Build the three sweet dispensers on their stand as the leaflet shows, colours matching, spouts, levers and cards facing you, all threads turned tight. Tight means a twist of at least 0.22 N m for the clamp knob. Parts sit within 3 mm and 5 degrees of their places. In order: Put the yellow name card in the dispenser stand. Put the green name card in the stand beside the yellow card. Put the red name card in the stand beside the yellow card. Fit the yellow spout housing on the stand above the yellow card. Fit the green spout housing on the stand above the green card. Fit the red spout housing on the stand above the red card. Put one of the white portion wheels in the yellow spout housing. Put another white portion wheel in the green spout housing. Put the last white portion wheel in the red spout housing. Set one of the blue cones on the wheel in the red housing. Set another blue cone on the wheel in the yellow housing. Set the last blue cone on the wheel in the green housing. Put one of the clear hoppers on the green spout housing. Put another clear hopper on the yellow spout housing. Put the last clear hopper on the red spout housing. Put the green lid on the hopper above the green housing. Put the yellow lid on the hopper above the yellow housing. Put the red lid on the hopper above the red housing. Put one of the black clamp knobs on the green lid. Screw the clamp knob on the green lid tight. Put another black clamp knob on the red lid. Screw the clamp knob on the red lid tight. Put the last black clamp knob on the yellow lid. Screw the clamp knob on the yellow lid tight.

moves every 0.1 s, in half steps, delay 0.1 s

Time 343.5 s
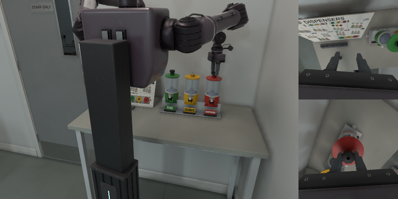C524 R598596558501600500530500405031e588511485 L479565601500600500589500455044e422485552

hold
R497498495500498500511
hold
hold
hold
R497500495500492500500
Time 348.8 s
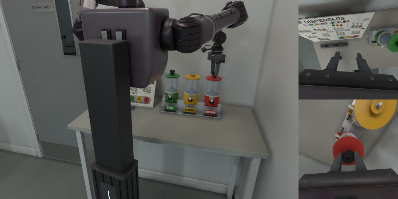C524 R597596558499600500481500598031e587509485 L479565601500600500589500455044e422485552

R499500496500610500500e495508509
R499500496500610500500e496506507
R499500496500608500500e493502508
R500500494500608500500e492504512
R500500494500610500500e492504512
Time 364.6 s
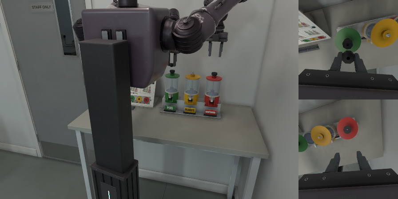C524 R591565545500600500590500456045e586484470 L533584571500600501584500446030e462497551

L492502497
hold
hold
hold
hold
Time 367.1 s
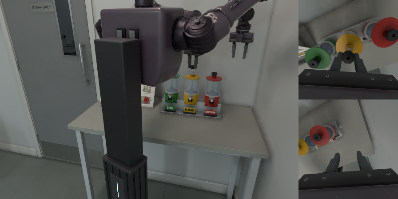C524 R619565531500600499581500441045e601484459 L565588567501600501573500432030e492499560

R499500497 L498510499
hold
hold
L492498497
hold
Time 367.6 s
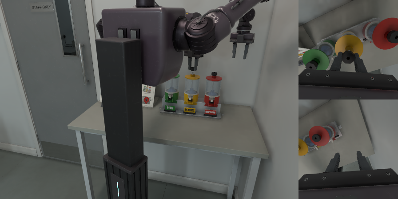C524 R620565531500600499581500441045e601484458 L566590567501600501573500432030e492501561

L498504499
L499506497
L499508496
L499508496
L497510497500500500500
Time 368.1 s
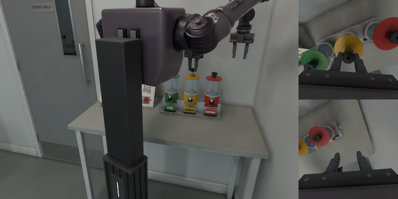C524 R620565531500600499581500441045e601484459 L566592567501600501573500432030e493501561

L494510498
hold
hold
hold
L496498499
L496492499
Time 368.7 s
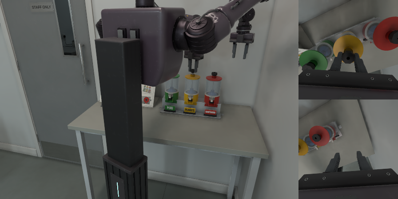C524 R620565531500600499581500441045e601484459 L566593567501600501573500432030e493502561

hold
L494494498
hold
hold
hold
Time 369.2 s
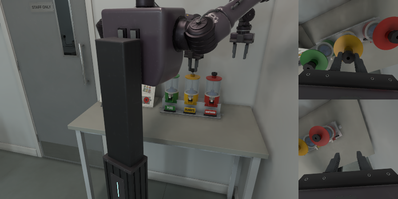C524 R620565531500600499581500441045e601484459 L566592566501600501573500432030e493502560

hold
L497498501
hold
hold
hold
L497500501499500502500
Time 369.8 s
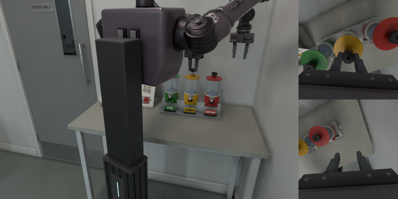C524 R620565531500600499581500441045e601484459 L566592567501600501573500432030e493502560

hold
L498502499
L496502501
L496506501
L494510498
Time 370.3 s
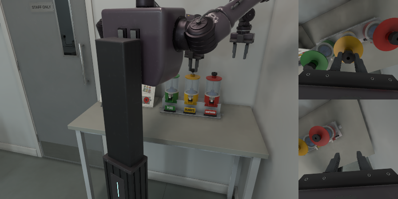C524 R620565531500600499581500441045e601484459 L567593567500600501573501432030e494502560

hold
L494506498498500499500
hold
hold
L494500498
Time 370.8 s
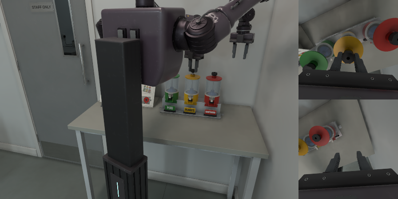C524 R620565531500600499581500441045e601484459 L567593567500600500573500432030e494503560

L494494498
L496492499
hold
hold
hold
L497498497
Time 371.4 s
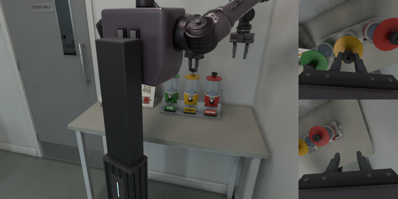C524 R620565531500600499581500441045e601484459 L566592567500600500573500432030e494502560

L497500497
hold
L496502499
L496506499
L494508498
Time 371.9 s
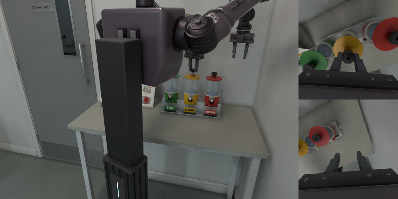C524 R620565531500600499581500441045e601484459 L567593567500600500573500432030e494503560

hold
hold
hold
L496504499
L496508499
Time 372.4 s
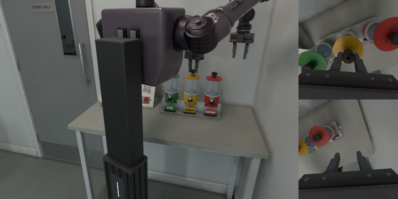C524 R620565531500600499581500441045e601484459 L566594567500600500573500432030e494503560

L496506499
hold
hold
L496500499500546500500e508486488
L496500499500594500500
L496500499501610498500
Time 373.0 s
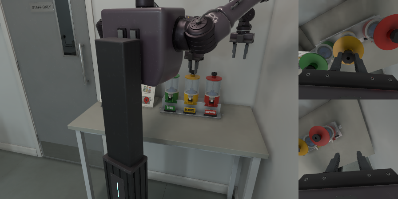C524 R620565531500600499581500441045e601484459 L566595567500600500563500422030e495502559

L496498499501610498500
L496500499500610500500e511474479
L496500499501610498500e512482483
L496498499501610498500e506500496
L496500499500610500500e504508499
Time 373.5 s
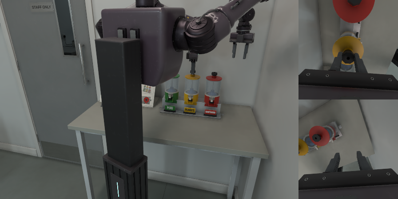C524 R620565531500600499581500441045e601484459 L566595567500600500463500407030e496495555

L496500499500610500500e505504497
L496500499501610498500e508502496
L496498499500610500500e505504497
L496498499500610500500e506508500
L496498499498610499500e504508499
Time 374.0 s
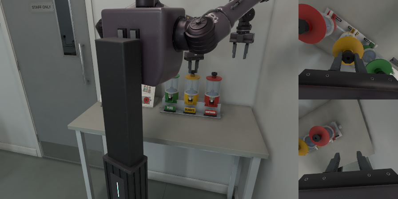C524 R620565531500600499581500441045e601484459 L566595567500600500401500487030e496495555

L496498499500610500500e507508498
L496498499500610500500
L496498499498610499500e508502494
L496498499500610500500e506510500
L496498499500610500500e509510499
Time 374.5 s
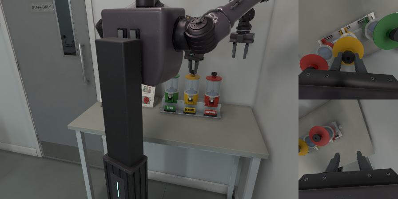C524 R620565531500600499581500441045e601484459 L566595567500600500440500580030e496494555

L496498499498610499500e509506497
L496500499500610500500e509508497
L496500499500610500500e509508497
L496500499500610500500e508506496
L496498499500610500500e508504496
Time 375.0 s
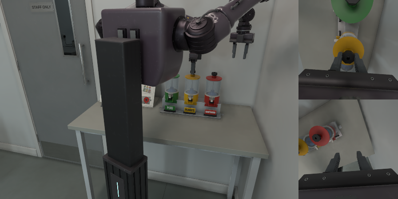C524 R620565531500600499581500441045e601484459 L566595567500600500540500592030e496495555

L496498499500610500500e509506497
L498498499500610500500
L498498499500610500500
L498498499500610500500
L496498499500602500500
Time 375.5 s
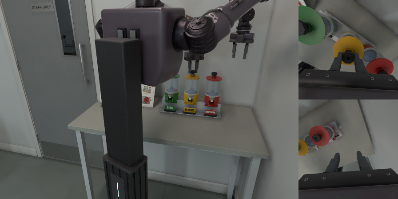C524 R619565531500600499581500441045e601484459 L566595567500600500600500509030e497492553

L496498499500562500500
L496498499500522500500
hold
hold
L496498499500498500511
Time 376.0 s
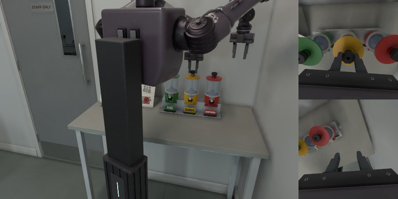C524 R620565531500600499581500441045e601484459 L566595567500600500592500461030e497489550

hold
L496498499500500500500
hold
hold
hold
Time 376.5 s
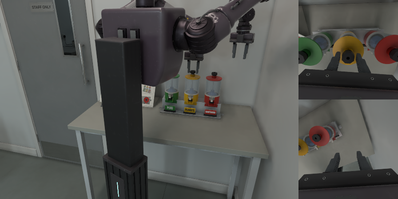C524 R620565531500600499581500441045e601484459 L566595567500600500592500461041e497489550

L496500501500492500500
L496500501500454500500
L496500499500412500500
L496498499500394500500
L496498501500392500500
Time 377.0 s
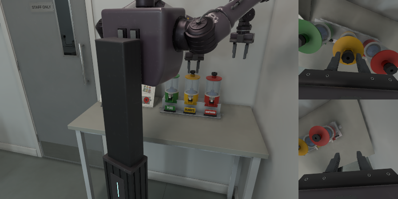C524 R620565531500600499581500441045e601484459 L567595567500600500600500506041e497491552

L496498501500392500500
L496500499500392500500
L494500498500392500500
L494498498500392500500
L496498499500392500500
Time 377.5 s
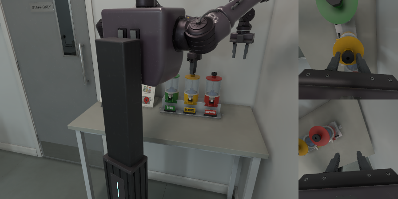C524 R620565531500600499581500441045e601484459 L566595567500600499545501589041e495499558

L496498499502392501500
L496500499502392501500e506518502
L496500499500392500500e505506497
L496498499500392500500e503506499
L496498499500392500500e505504497
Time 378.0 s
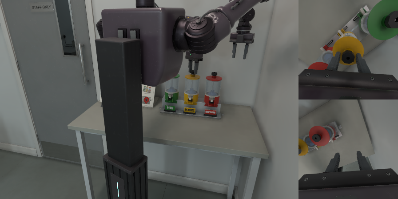C524 R620565531500600499581500441045e601484459 L566595567500600500445500584041e494504560

L496498499500392500500e505504497
L496498499500392500500e505504497
L496500499500390500500e505504497
L496500499500390500500e505504497
L496498499500392500500e505506497
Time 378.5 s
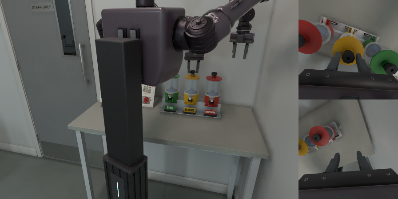C524 R620565531500600499581500441045e601484459 L566595567500600499400500494041e494504561

L496498499500392500500e505506497
L496498499500392500500e508500494
L494498498500392500500e508504496
L496498499500392500500e508506496
L496500499500390500500e510504495
